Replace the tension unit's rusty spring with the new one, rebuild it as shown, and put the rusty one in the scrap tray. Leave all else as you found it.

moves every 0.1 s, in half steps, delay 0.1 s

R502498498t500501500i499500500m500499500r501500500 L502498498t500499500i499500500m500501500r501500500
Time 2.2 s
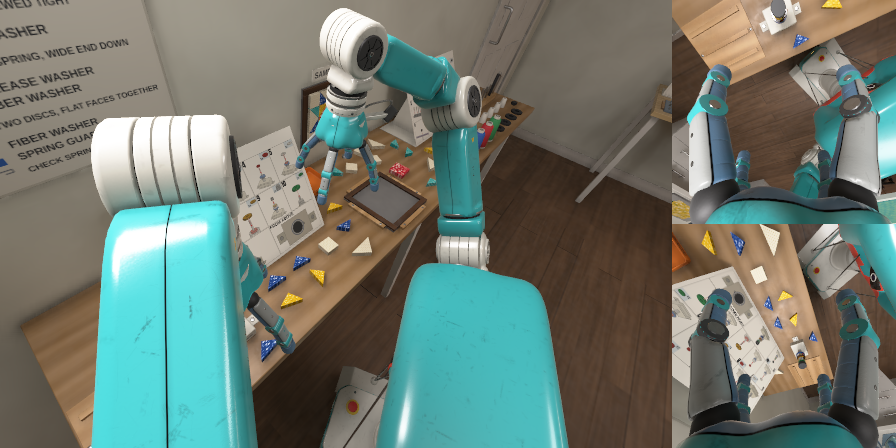C547 R510583361500600500467500406126t500427623i572500623m500572623r428500623e565562396 L480583290500600501533499594126t500573623i573500623m500427623r427500623e500560228

R502506498500498500500t500509500i491500500m500491500r509500500 L500500502500504500500t500491500i491500500m500509500r509500500
R500520498500494500500t500512500i488500500m500488500r512500500e492514519 L499504506500508500500t500488500i488500500m500512500r512500500
R500542498500486500500t500511500i489500500m500489500r511500500e482528535 L496512509500516500500t500489500i489500500m500511500r511500500
R500564498500478500500t500508499i490500499m500490499r510500499e482538543 L493520515500526500500t500491500i489500500m500511500r511500500
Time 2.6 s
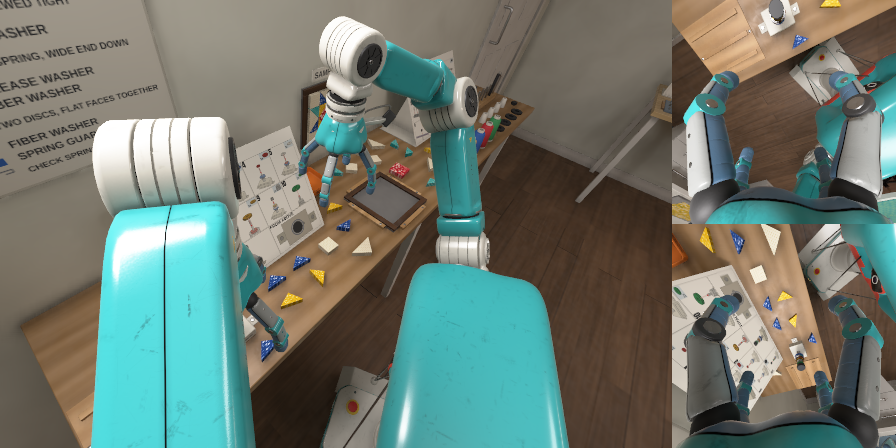C547 R510588361500600500472500404109t500438623i561500624m500561624r439500624e563565400 L479585291500600501539499592110t500562623i562500623m500438623r438500623e499561228

R500580498500474500500t500506500i490500500m500490500r510500500 L490526518500532500500t500494500i489500500m500511500r511500500
R499590496500470500500t500505500i489500500m500489500r511500500 L489528520500534500500t500495500i489500500m500511500r511500500
R499590494500470500500t500506500i488500500m500488500r512500500 L487528520500534500500t500495500i489500500m500511500r511500500
R501586496500472500500t500507500i489500500m500489500r511500500e494524525 L487528520500536500500t500494500i489500500m500511500r511500500
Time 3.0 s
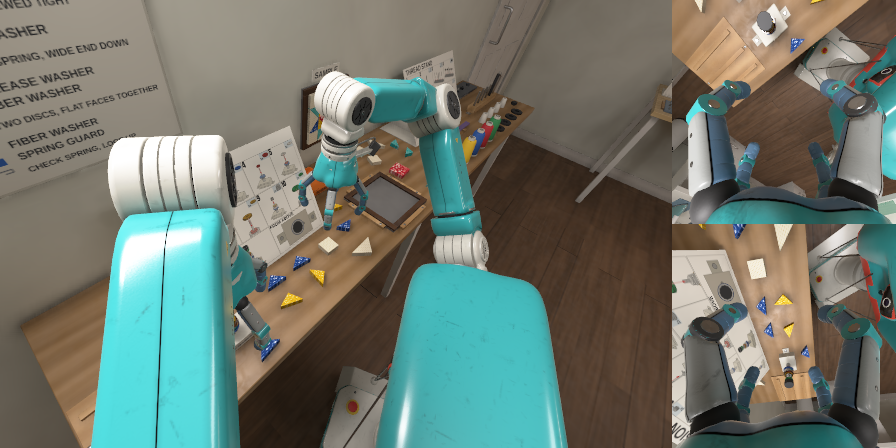C547 R509607360500600500493500400091t500445623i550500623m500550623r450500623e561572408 L476591295500600501560499580091t500555624i550500623m500450623r450500623e494564231

R501568496500478500500t500508500i489500500m500489500r511500500 L489528520500536500500t500493500i489500500m500511500r511500500
R501546496498484500500t500508500i488500500m500488500r512500500 L491528521500536500500t500492500i488500500m500512500r512500500
R500526498t500508500i488500500m500488500r512500500 L489530520500534500500t500491500i488500500m500512500r512500500
R502508500500496500500t500508500i488500500m500488500r512500500 L487530522502534500500t500491500i495500500m500505500r505500500
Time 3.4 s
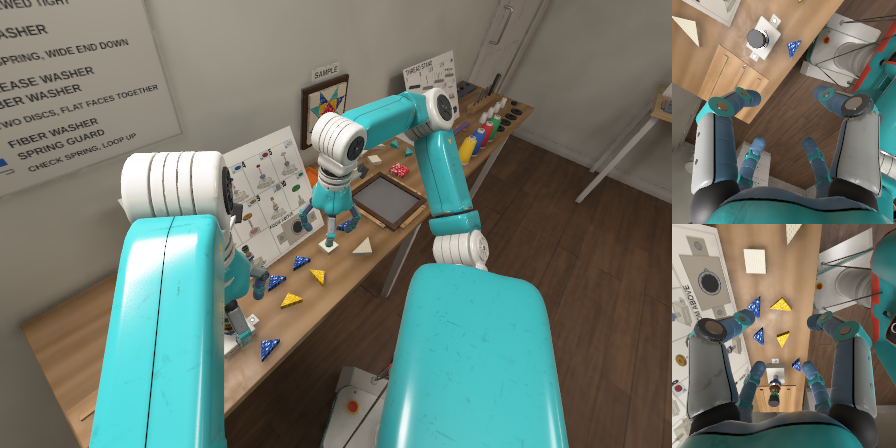C547 R509619360501600500505500400069t500455623i537500624m500537624r463500624e560575411 L474598300501600500579499561069t500546624i537500624m500463624r463500624e490567234

Rt500511500i487500500m500487500r513500500 L487528520502536500500t500489500i495500500m500505500r505500500e485514513
R502496498t500512500i494500500m500494500r506500500 L490528518500536500500t500494499i498500499m500502499r502500499e486512515
Rt500512500i494500500m500494500r506500500 L489528520500536500500t500492498i485500496m500515496r515500496
Rt500512500 L489528520500536500500t500496500i498500500m500502500r502500500
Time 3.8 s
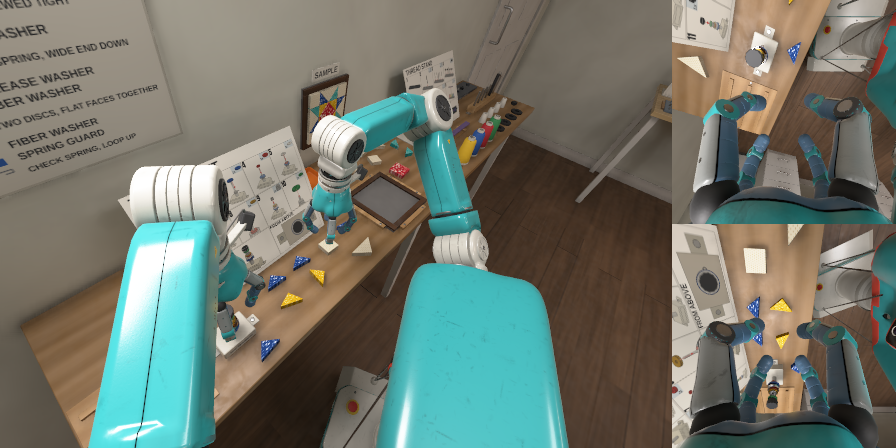C547 R509619360500600500506500400046t500468623i527500624m500527624r473500624e560575411 L471604304500600500593499538054t500536623i531500623m500469623r469500623e487571237

Rt500507498i486500496m500486496r514500496 L487530520500534500500t500493499i491500498m500509498r509500498
Rt500503500i498500500m500498500r502500500 L487528522500534500500t500485496i484500494m500516494r516500494
Rt500506498i491500497m500491497r509500497 L489528522500536500500t500499501i504500501m500496501r496500501
Rt500501501i505500501m500505501r495500501 L489528520500536500500t500503501
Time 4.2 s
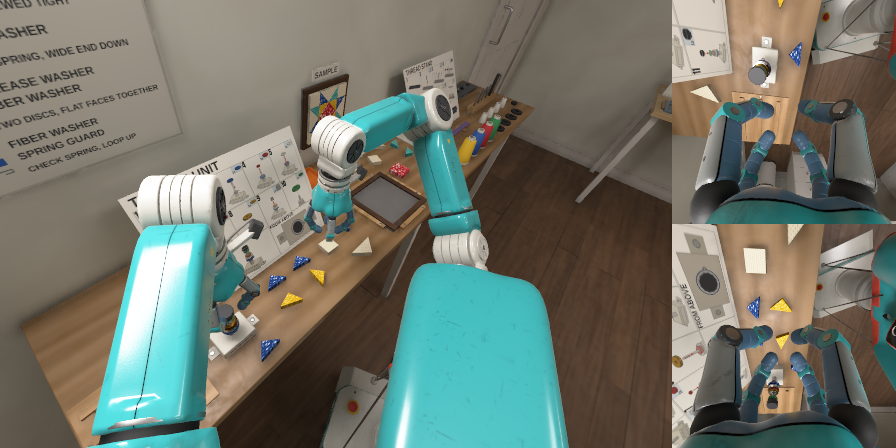C547 R509619360500600500506500400031t500475623i520500622m500520622r480500622e560575411 L468611309501600500599499512029t500524621i519500619m500481619r481500619e483575241

Ri504500501m500504501r496500501 L489528520500536500500
Rt500499501 L487530520500534500500
L487530520502534500500
L489528520502536500500e492514517
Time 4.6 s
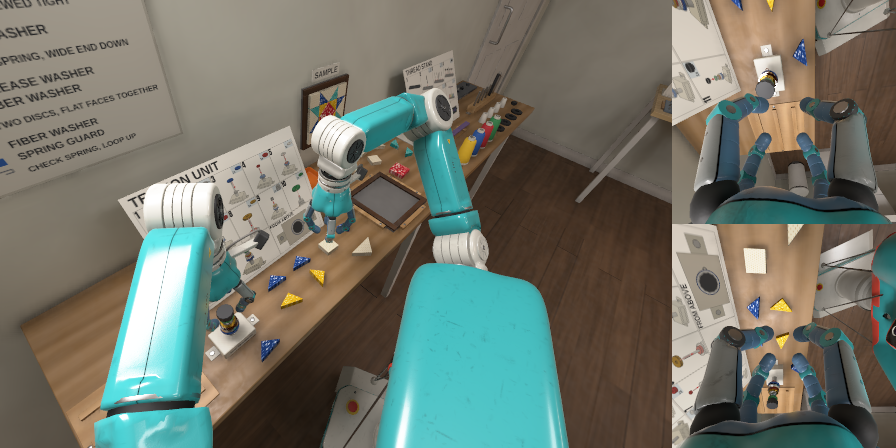C547 R509619360500600500506500400034t500476623i523500623m500523623r477500623e560575411 L465618314501600500599499486049t500531623i531500623m500469623r469500623e479580244

L490526518500534502500e494514517
L490524518500532502500
L493522515500526500500
L495514511500518500500
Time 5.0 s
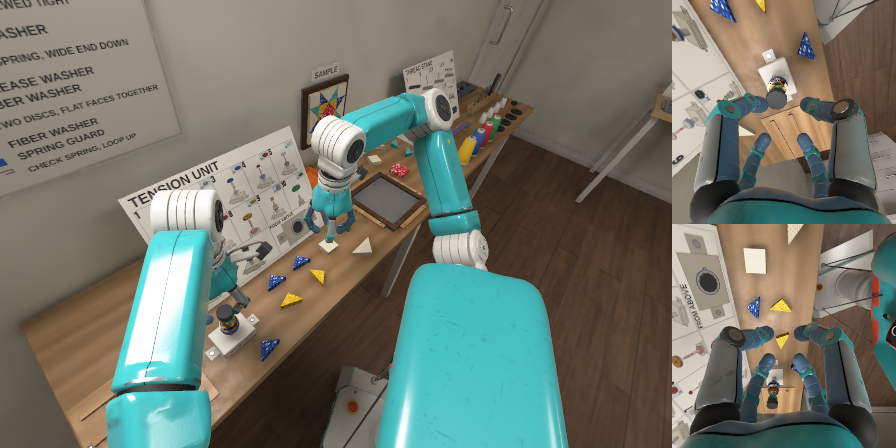C547 R509619360500600500506500400034t500476623i523500623m500523623r477500623e560575411 L462624318500600500593500463049t500532623i531500623m500469623r469500623e478584248

L499506506500510500500
L500500502500504500500
hold
hold
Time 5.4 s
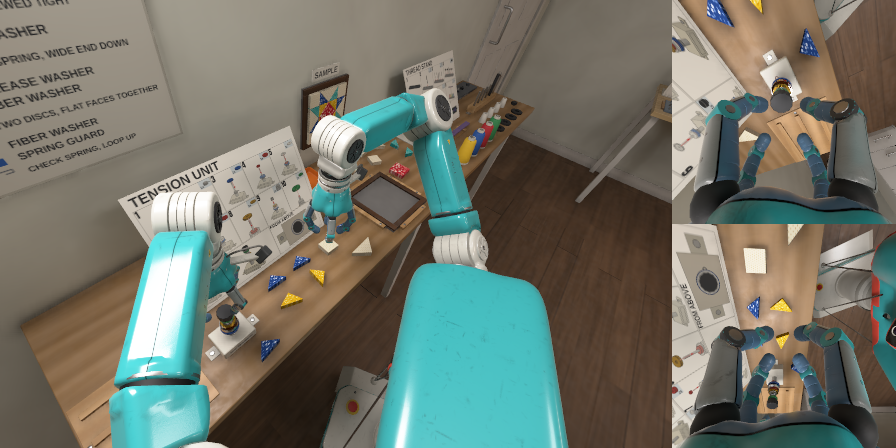C547 R509619360500600500506500400034t500476623i523500623m500523623r477500623e560575411 L462625318500600500591500459049t500532623i531500623m500469623r469500623e477585249

L502498498
hold
hold
R502496498
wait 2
R502496498 L502496500500502500500
L502500500500506500500
L502504500500512500500
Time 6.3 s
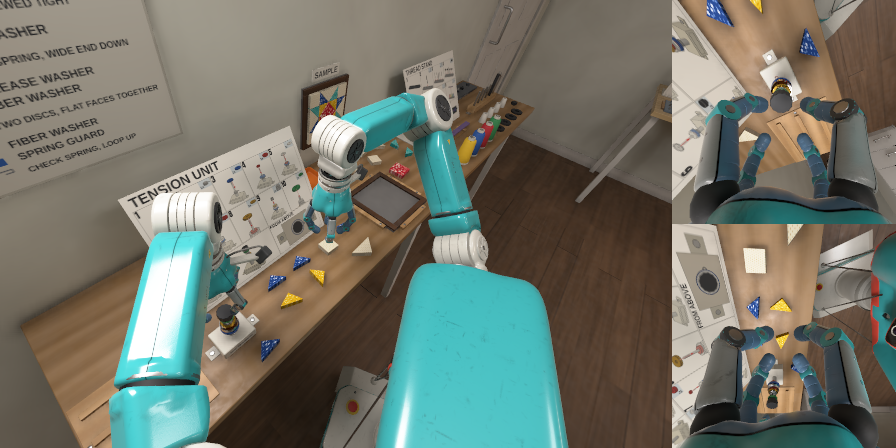C547 R509619360500600500506500400034t500476623i523500623m500523623r477500623e560575411 L462625318500600500591500458049t500532623i531500623m500469623r469500623e477585249

L503510503500522500500
L503516503500528500500
L503518503500534500500
L502518502500536500500t500497500i496500500m500504500r504500500
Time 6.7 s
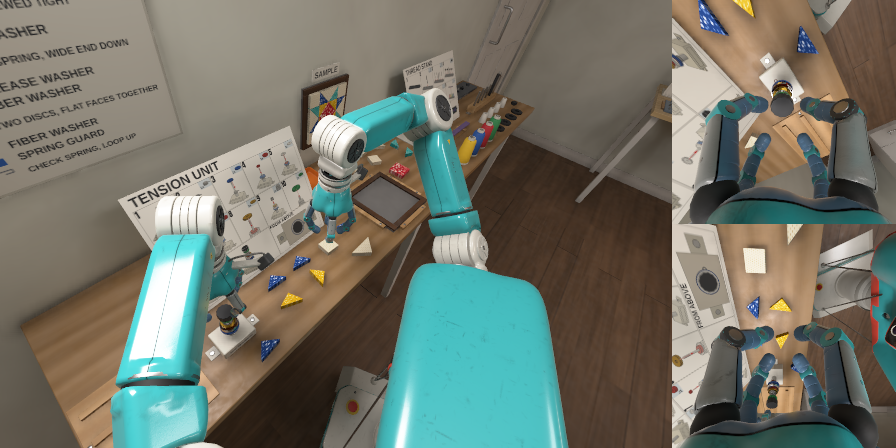C547 R509618360500600500506500400034t500476623i523500623m500523623r477500623e560575411 L462628319500600500582500443049t500532623i531500623m500469623r469500623e476587249

L503518503500534500500t500496500
L503520503500532500500t500496500i496500500m500504500r504500500
L502520502502530500500t500497499i494500498m500506498r506500498
L502520500500530500500t500491497i486500495m500514495r514500495
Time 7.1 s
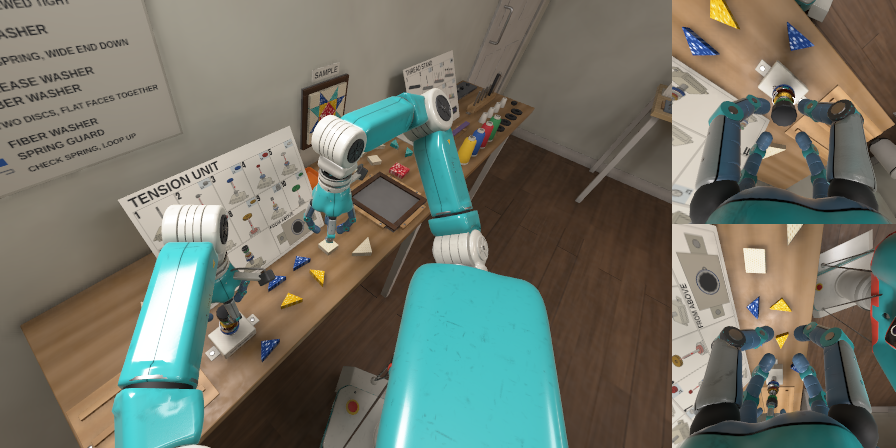C547 R509619360500600500506500400034t500476623i523500623m500523623r477500623e560575411 L462633320500600500565500424042t500528623i528500623m500472623r472500623e474590249

L502516498500524500500t500498500i496500499m500504499r504500499e497504497
L502510500500516500500t500495499i493500498m500507498r507500498e498502498
Lt500504502i507500503m500493503r493500503
Li508500503m500492503r493500503
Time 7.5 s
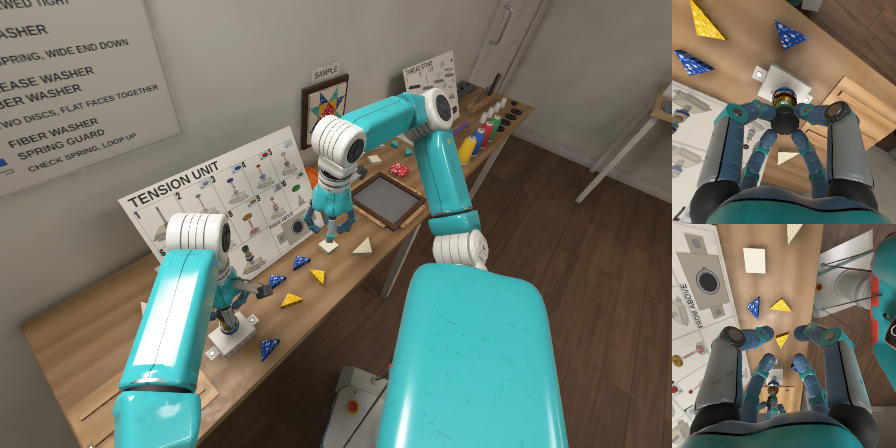C547 R510618360500600500506500400034t500476623i523500623m500523623r477500623e560575411 L462636320500600500553500415030t500523622i520500621m500480621r478500621e473591249

L502500500500500500500i509500503m500490503r492500503
Lt500496501i497500501m500503501r499500501
Lr502500499
Lt500495500i493500499m500507499
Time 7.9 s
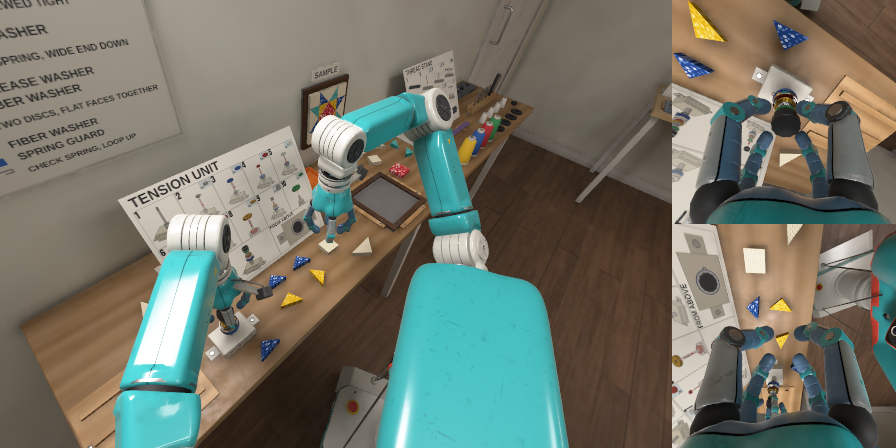C547 R509619360500600500506500400034t500476623i523500623m500523623r477500623e560575411 L462637320500600500553500415037t500524623i526500624m500474624r472500624e473592249

Lt500495499i493500499m500507499
Lt500490496i487500494m500513494r514500495
Lt500482490i476500486m500524486r526500487
Lt500476485i469500478m500531478r533500480
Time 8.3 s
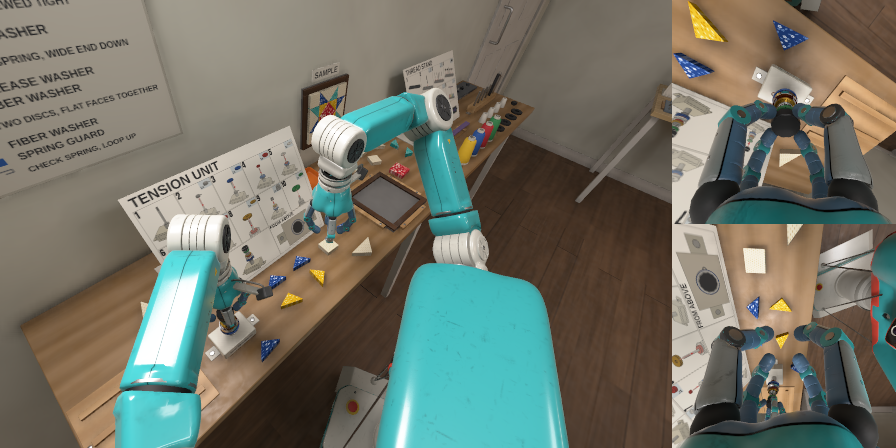C547 R509619360500600500506500400034t500476623i523500623m500523623r477500623e560575411 L463637320500600500553500415027t500521623i518500622m500481623r478500622e473592249

Lt500479488i474500483m500526483r526500485
L500494498500476500500t500478487i473500482m500528482r527500484
L500494500500432500500i472500481m500529481r528500483
L502494500500398502500t500480489i474500484m500526484r525500486
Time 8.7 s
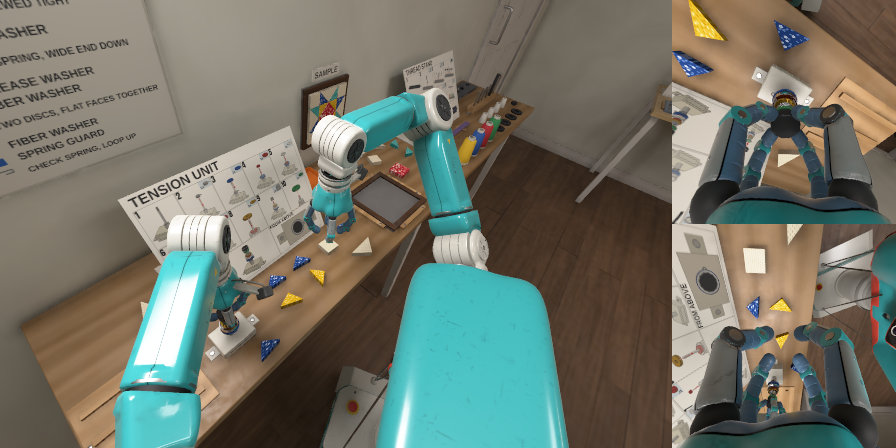C547 R509619360500600500506500400034t500476623i523500623m500523623r477500623e560575411 L462637320501600500570499429024t500520622i518500622m500482622r480500621e473591249

L502494498502386502500t500479487i473500482m500528482r527500484e515474497
L502494498502412502500t500481489i476500485m500525484r524500486
L502494498500458500500t500479488i473500483m500528482r527500484
Lt500480489i474500484m500527483r526500485
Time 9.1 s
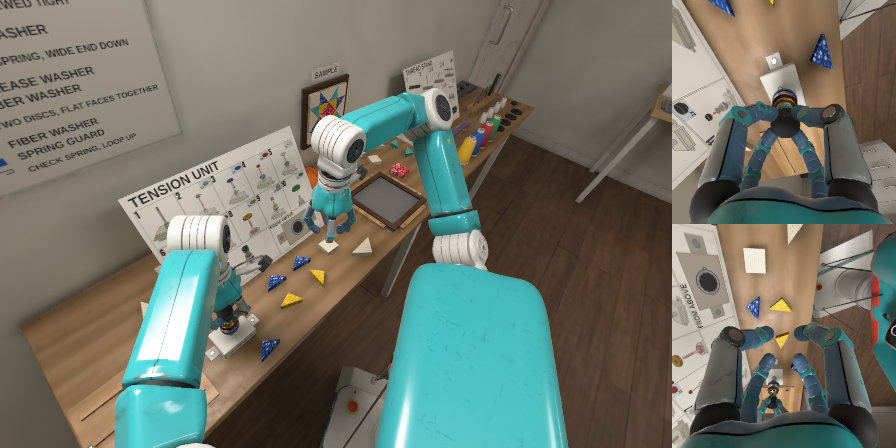C547 R509619360500600500506500400034t500476623i523500623m500523623r477500623e560575411 L462637320500600500598500481025t500520622i518500622m500482622r479500621e475587249

L502494498500498500500t500482491i477500487m501524486r523500488
Lt500484492i480500489m501521488r520500490
Lm501521488
L505494505t500492496i489500495m500511495r511500496
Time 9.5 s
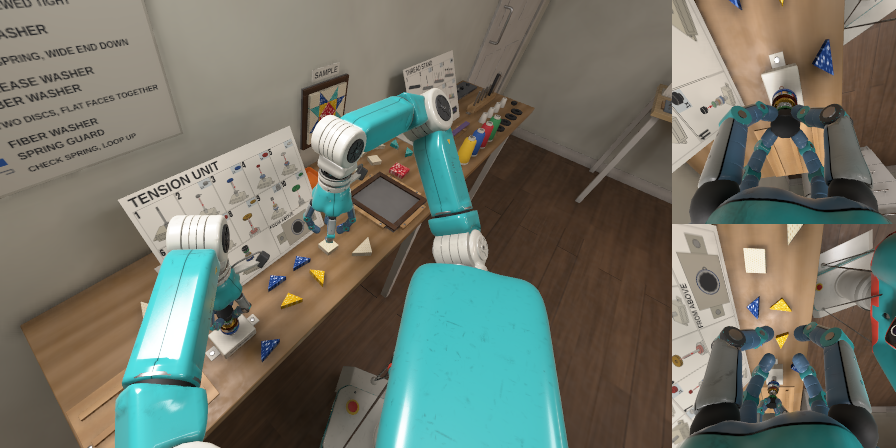C547 R509619360500600500506500400034t500476623i523500623m500523623r477500623e560575411 L462637320500600500599500483025t500520622i518500622m500481622r479500622e475587249

L507492516t500499500i499500500m500501500r501500500
L518492518t500501500i501500500m500499500r499500500
L535494510t500501500i503500500m500499500r500500499
L537496490m500500499
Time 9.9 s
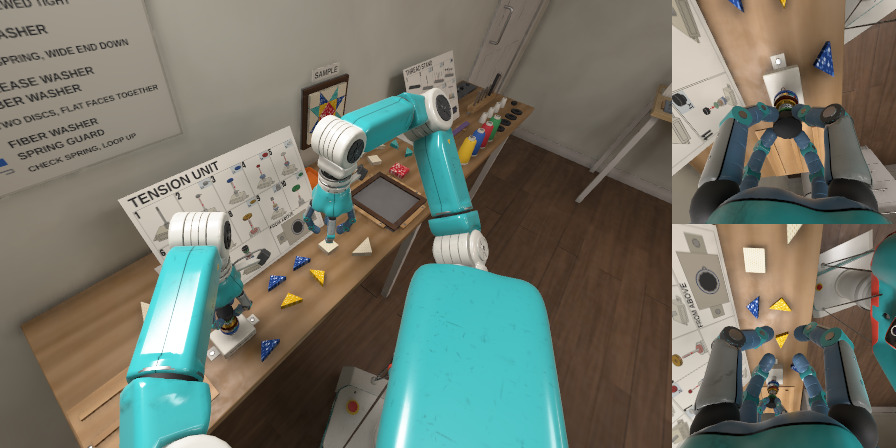C547 R509619360500600500506500400034t500476623i523500623m500523623r477500623e560575411 L464636321500600500599500483029t500520623i517500622m500478623r471500624e476587250

L522496466
L495500456m500513496r504500499
L473500463m500520495r504500500
L460500487m500520494
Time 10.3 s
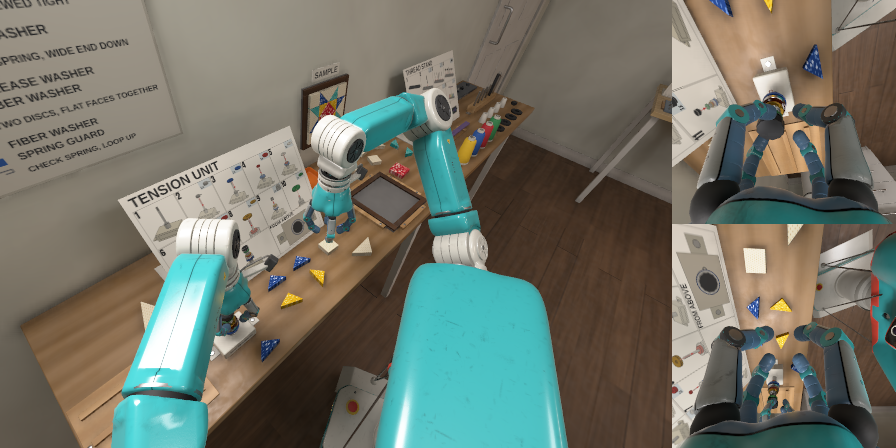C547 R509618360500600500506500400034t500476623i523500623m500523623r477500623e560575411 L465636316500600501598500482039t500522623i525500623m500469624r477500622e475586244

L452502506i490500498m500516495r502500500
L462504524i483500496m500507498
L487502540i481500495m500497501e510506549
L508502545t500492497i485500494m500494502
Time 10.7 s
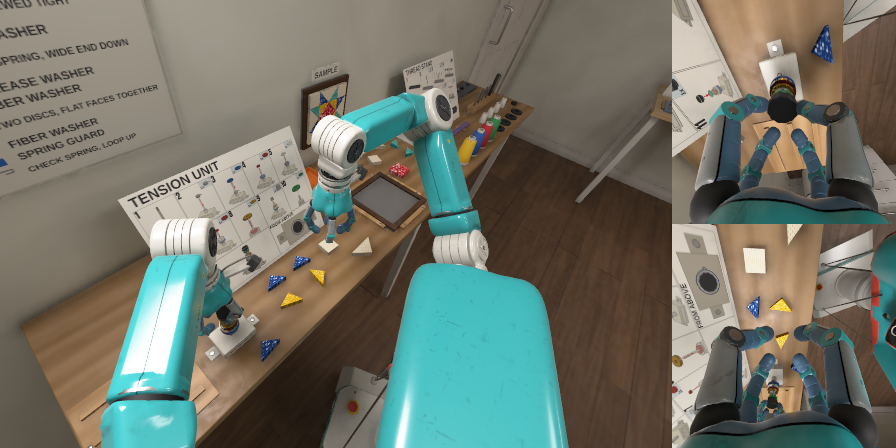C547 R510618359500600500506500400034t500476623i523500623m500523623r477500623e560575411 L459636318501600500598499482032t500532625i524500623m500486620r479500622e475588250

L527502537t500487496i494500498m500494502
L540502513t500487496i502500501
L551500493t500490496i505500502r510500497
L541498474t500498500i505500502r517500496
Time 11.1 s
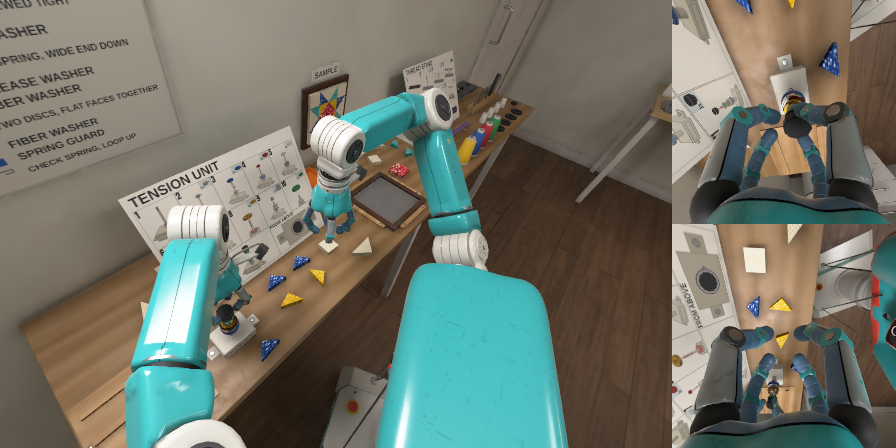C547 R510619360500600500506500400034t500476623i523500623m500523623r477500623e560575411 L465636322500600500598500483029t500519621i517500621m500476623r468500624e477587251

L517500459t500502501r518500495
R502496498 L494500452t500504502m500512497r513500495
L476500462m500519495r502500499
L460502485m500519494r497500501
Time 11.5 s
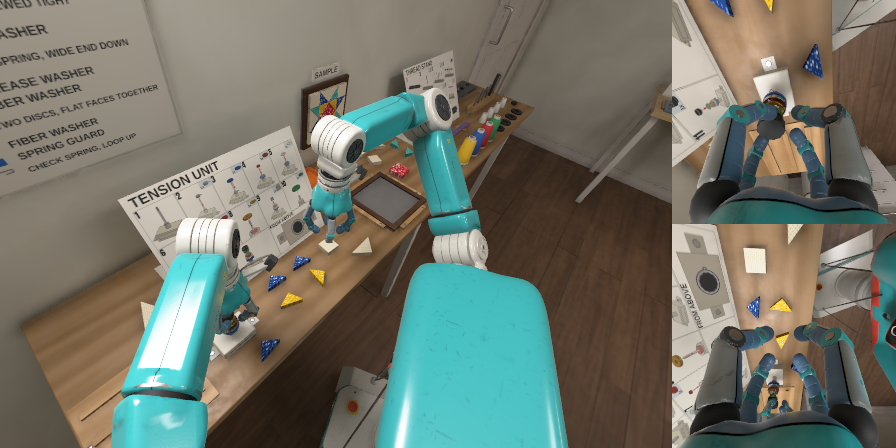C547 R510618360500600500506500400034t500476623i523500623m500523623r477500623e560575411 L465636316500600501598500482039t500521622i525500624m500469625r484500620e475586243

L451504508i490500497m500516495r495500502
L460504524i483500495m500508497
L487502540i482500495m500498502
L508502545t500492498i485500495m500494503e513502544
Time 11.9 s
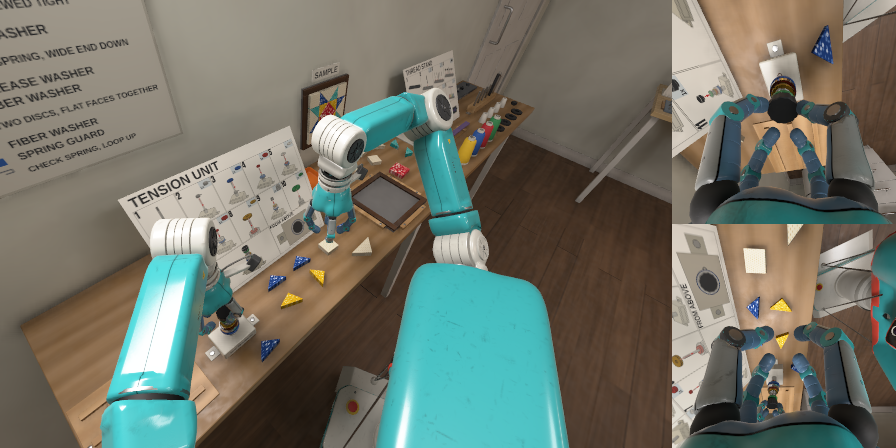C547 R510618360500600500506500400034t500476623i523500623m500523623r477500623e560575411 L459635318501600500598499482032t500532625i524500623m500486619r480500621e475589250

L527504537t500486496i494500498e514494530
L542500513t500486496i502500501m500496501e509488504
L551498493t500489496i505500502r510500498
L540500476t500498499i505500502r517500496
